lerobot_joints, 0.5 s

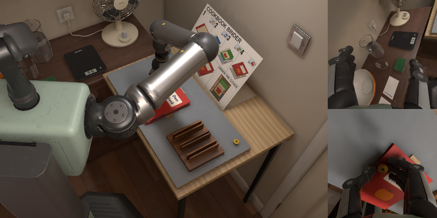R joints 108 48 -126 97 -66 8 -120, 539 -329 69, 0 0 -100, -22 -98 0, 29, tips 0 -24 145, 23 22 146, 0 23 147, -23 22 146. L joints 146 -11 133 143 70 -25 -167, 518 291 287, 79 -19 -58, -50 -75 -43, 126, tips 0 76 145, 23 -74 147, 0 -74 147, -23 -74 147. Torso joints 753. Base. Camera -448 -402 1195, 59 4 -81, 6 -100 0
{"right_j1.pos": 107.7, "right_j2.pos": 47.8, "right_j3.pos": -125.9, "right_j4.pos": 97.1, "right_j5.pos": -66.1, "right_j6.pos": 8.5, "right_j7.pos": -119.9, "right_grip.pos": 23, "right_thumb_x.pos": 0.0, "right_thumb_y.pos": -24.2, "right_thumb_z.pos": 144.8, "right_index_x.pos": 23.0, "right_index_y.pos": 22.3, "right_index_z.pos": 146.2, "right_middle_x.pos": 0.0, "right_middle_y.pos": 23.0, "right_middle_z.pos": 146.7, "right_ring_x.pos": -23.0, "right_ring_y.pos": 22.1, "right_ring_z.pos": 146.4, "left_j1.pos": 145.6, "left_j2.pos": -11.4, "left_j3.pos": 132.6, "left_j4.pos": 143.3, "left_j5.pos": 70.2, "left_j6.pos": -24.8, "left_j7.pos": -167.1, "left_grip.pos": 100, "left_thumb_x.pos": 0.0, "left_thumb_y.pos": 75.7, "left_thumb_z.pos": 144.9, "left_index_x.pos": 23.0, "left_index_y.pos": -74.1, "left_index_z.pos": 146.5, "left_middle_x.pos": 0.0, "left_middle_y.pos": -74.1, "left_middle_z.pos": 146.5, "left_ring_x.pos": -23.0, "left_ring_y.pos": -74.1, "left_ring_z.pos": 146.5, "t1.pos": 753.1, "forward.pos": 0.0, "left.pos": 0.0, "turn_left.pos": 0.0}

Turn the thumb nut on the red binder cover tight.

{"right_j1.pos": 110.4, "right_j2.pos": 47.3, "right_j3.pos": -130.4, "right_j4.pos": 98.1, "right_j5.pos": -63.1, "right_j6.pos": 9.8, "right_j7.pos": -171.2, "right_grip.pos": 23, "right_thumb_x.pos": 0.0, "right_thumb_y.pos": -23.7, "right_thumb_z.pos": 145.2, "right_index_x.pos": 23.0, "right_index_y.pos": 21.7, "right_index_z.pos": 146.1, "right_middle_x.pos": 0.0, "right_middle_y.pos": 23.7, "right_middle_z.pos": 146.6, "right_ring_x.pos": -23.0, "right_ring_y.pos": 22.2, "right_ring_z.pos": 146.3, "left_j1.pos": 145.5, "left_j2.pos": -11.3, "left_j3.pos": 132.7, "left_j4.pos": 143.3, "left_j5.pos": 70.2, "left_j6.pos": -25.0, "left_j7.pos": -167.3, "left_grip.pos": 100, "left_thumb_x.pos": 0.0, "left_thumb_y.pos": 75.8, "left_thumb_z.pos": 144.9, "left_index_x.pos": 23.0, "left_index_y.pos": -74.1, "left_index_z.pos": 146.5, "left_middle_x.pos": 0.0, "left_middle_y.pos": -74.1, "left_middle_z.pos": 146.5, "left_ring_x.pos": -23.0, "left_ring_y.pos": -74.1, "left_ring_z.pos": 146.5, "t1.pos": 753.8, "forward.pos": 0.0, "left.pos": 0.0, "turn_left.pos": 0.0}
